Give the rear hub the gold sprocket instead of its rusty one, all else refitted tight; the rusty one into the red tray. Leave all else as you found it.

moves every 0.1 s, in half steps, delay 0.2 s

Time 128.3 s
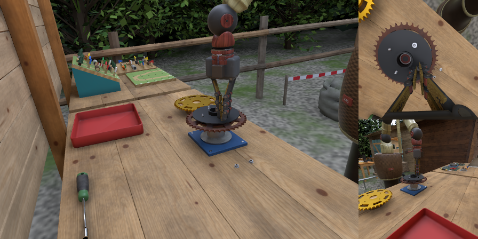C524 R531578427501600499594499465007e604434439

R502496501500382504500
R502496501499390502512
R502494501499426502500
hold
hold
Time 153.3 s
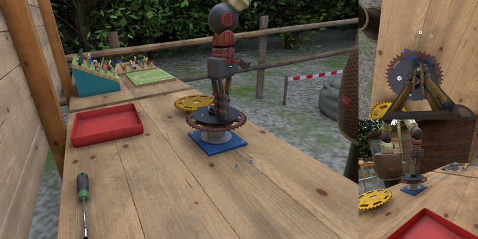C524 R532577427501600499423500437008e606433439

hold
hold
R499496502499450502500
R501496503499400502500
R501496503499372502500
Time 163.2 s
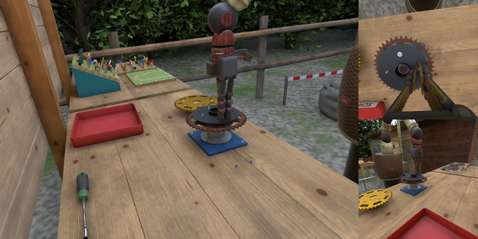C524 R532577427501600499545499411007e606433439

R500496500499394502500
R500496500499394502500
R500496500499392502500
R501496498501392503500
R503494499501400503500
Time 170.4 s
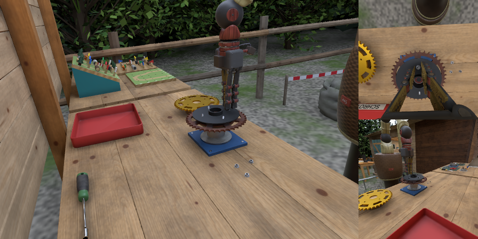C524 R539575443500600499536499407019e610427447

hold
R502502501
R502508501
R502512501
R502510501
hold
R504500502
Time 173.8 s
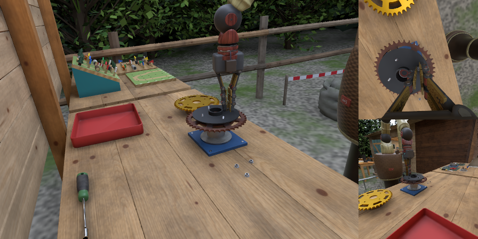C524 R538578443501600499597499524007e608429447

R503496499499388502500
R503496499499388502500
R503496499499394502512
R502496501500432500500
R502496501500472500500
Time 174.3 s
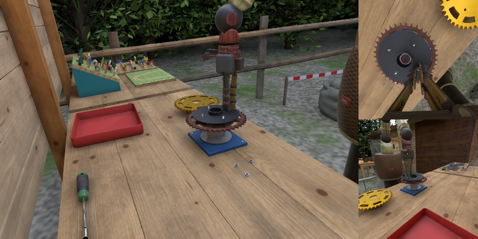C524 R539577443500600499535500594007e609429447

hold
R502496501499500502500
hold
hold
hold
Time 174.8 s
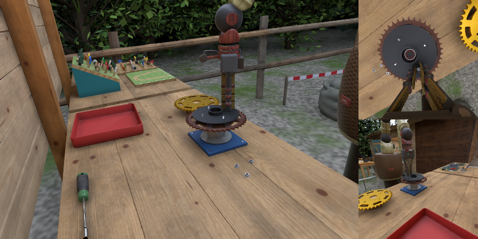C524 R539577442500600499515501599017e609429447

hold
hold
R504496502500506500500
R503496504500546500500
R503498504500590500500
R503498504500616500500
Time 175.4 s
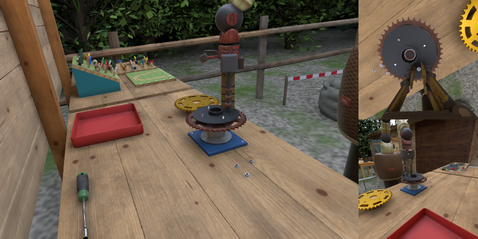C524 R539577442500600499519501598019e609429447

R504498502498620499500
R502496501498620499500
R502496501500620500500
R502496501500620500500
R504498502500622500500
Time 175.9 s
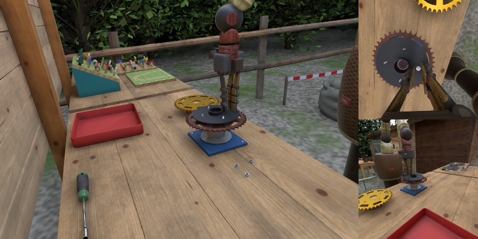C524 R539577443500600499592500539019e609429447

R504498502500622500500
R503498504500622500500
R502496501498620499500
R502496501498620499488
R504496502500620500500
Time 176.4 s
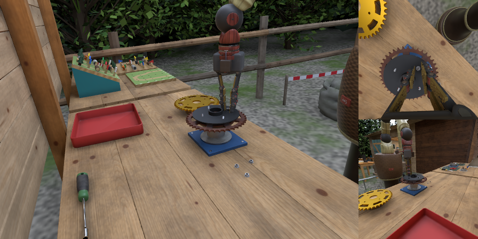C524 R539578443500600500580500440019e609429447

R504498502500614500481
R504496502500576500500
hold
hold
R502498501
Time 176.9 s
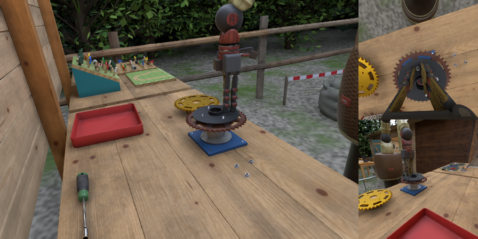C524 R539577443501600500509500400017e609429447

hold
R503498499499500502500
hold
hold
R503498499498452499500
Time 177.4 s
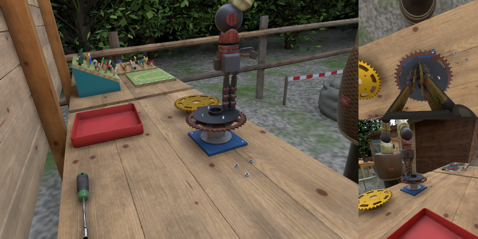C524 R539577443500600500507500400007e609429447

R500498500498406499500
R500498500500380500500
R500498500499378502500
R501498498499376502500
R501498498500376500500
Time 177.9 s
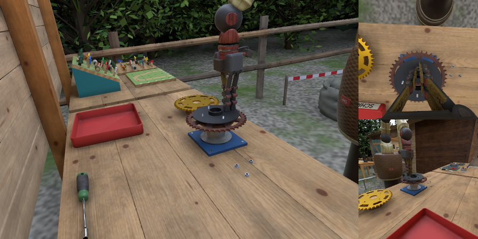C524 R539577443501600500562499421007e609429447

R503496499502376501500
R503496499499376502500
R503496499499378502500
R503498499499378502500
R503498499500376500500
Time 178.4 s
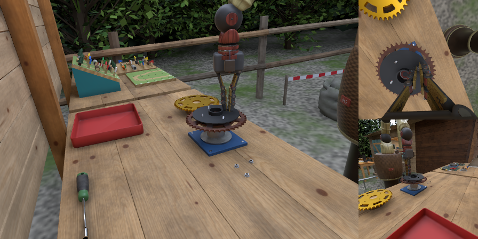C524 R538577443500600499599500514007e609429447

R503496499500376500500
R503496499500378500500
R503496499499386502512
R504496502499424502500
R504496502499466502500
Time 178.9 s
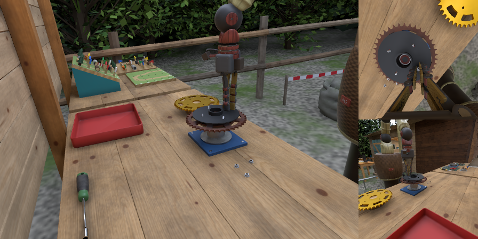C524 R539577443501600500547500588007e609429447

hold
hold
hold
hold
hold
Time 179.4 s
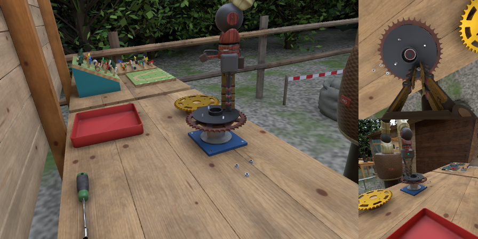C524 R539577442500600499515501599018e609429447

hold
hold
R501496503500508500500
R501496503500546500500
R501498503500590500500
R504498502500616500500
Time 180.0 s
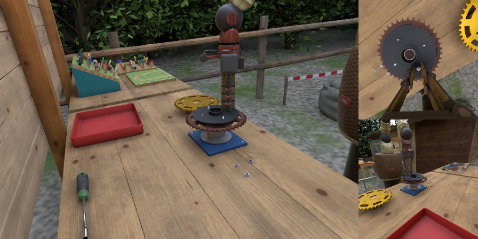C524 R539577443500600499526501597019e609429447

R504496502500620500500
R504496502498620499500
R502496501498620499500
R501498503500622500500
R501496503500622500500
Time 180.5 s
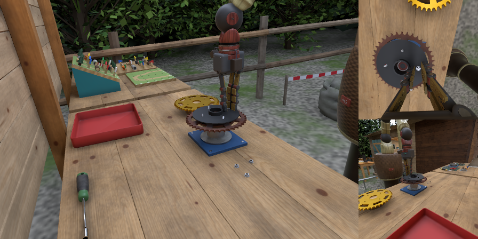C524 R539577443500600499596500529019e609429447

R504498502500620500500
R504496502498620499500
R504496502498622499500
R504496502500622500488
R504498502500620500500
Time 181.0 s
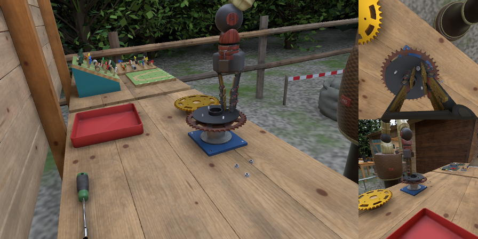C524 R539577443500600499573499432019e609429447

R502498501500612500481
R502496501500574500500
R502496501500532500500
R504496502
hold
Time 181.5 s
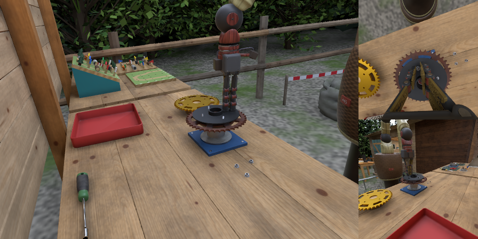C524 R539577443500600500507500400009e609429447

hold
hold
hold
R503498499498452499500
R502498501498406499500
R500498500500380500500
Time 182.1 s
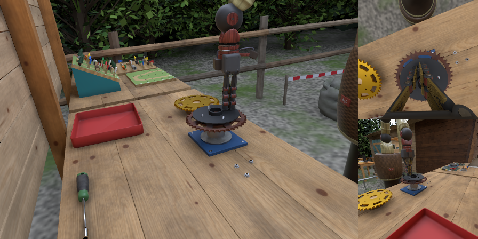C524 R539577443500600500508500400007e609429447

R500498500499378502500
R501498498499378502500
R501498498499378502500
R503498499500378500500
R503496499500376500500
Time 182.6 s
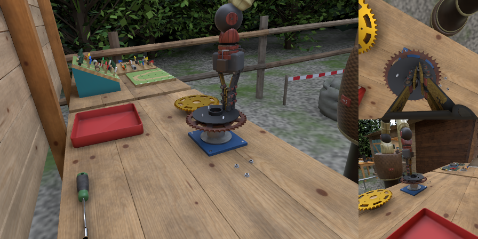C524 R539577443500600499588499453007e609429447

R503498499500376500500
R503498499499378502500
R503498499499378502500
R503496499499378502500
R503496499500378500500
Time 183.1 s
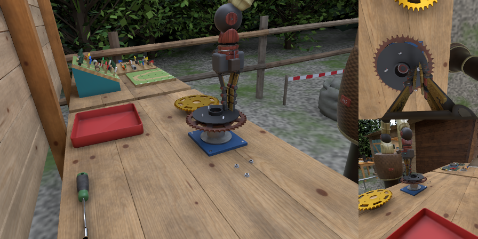C524 R539577443501600499585500553007e609429447

R503496499499386502512
R504496502499424502500
R504496502499466502500
hold
hold
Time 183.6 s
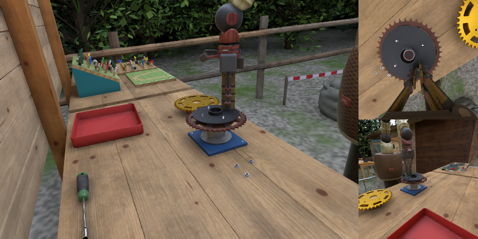C524 R539577443500600499516501599007e609429447

hold
hold
hold
hold
hold
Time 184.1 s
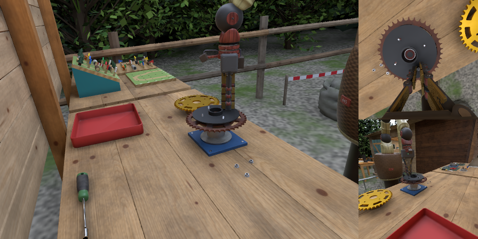C524 R539577442500600499515501599014e609429447

hold
hold
R501496503500508500500
R501496503500546500500
R503498504500590500500
R504498502500616500500
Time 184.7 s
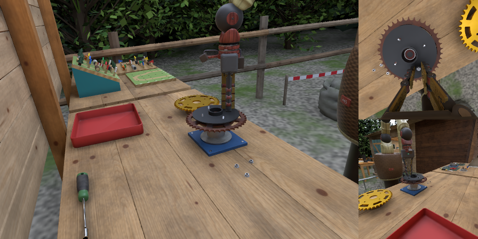C524 R539577443500600499519501598019e609429447

R504496502500620500500
R502496501498620499500
R502496501498620499500
R504498502500622500500
R503496504500622500500
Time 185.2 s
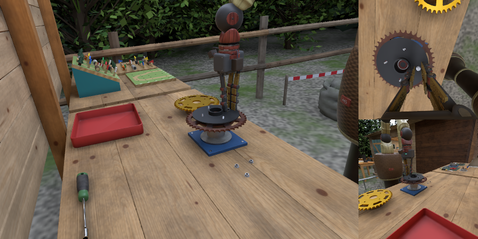C524 R539577443500600499592500539019e609429447

R504496502500620500500
R502496501498620499500
R502498501498620499500
R501498503500622500488
R503496504500622500500
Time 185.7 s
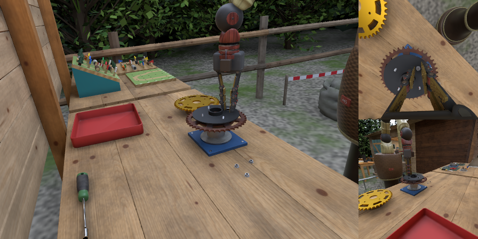C524 R539577443500600499580499440019e609429447

R504496502500614500481
R504496502498574499500
R502496501500532500500
hold
R503498499
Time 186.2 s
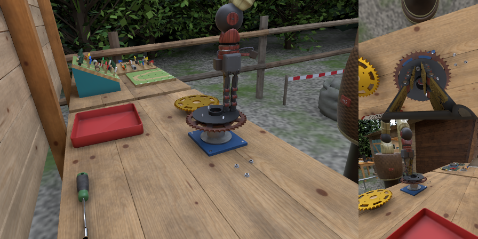C524 R539577443500600499508499400012e609429447

hold
hold
hold
R503498499498452499500
R502498501498406499500
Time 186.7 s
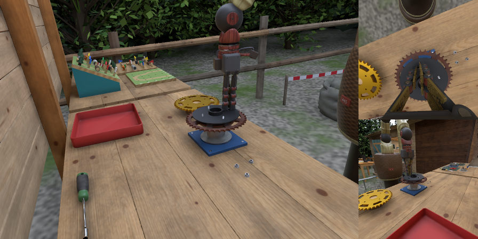C524 R539577443500600500506500400007e609429447

R502498501499380502500
R502498501499378502500
R501498498500376500500
R501498498500376500500
R503496499500378500500
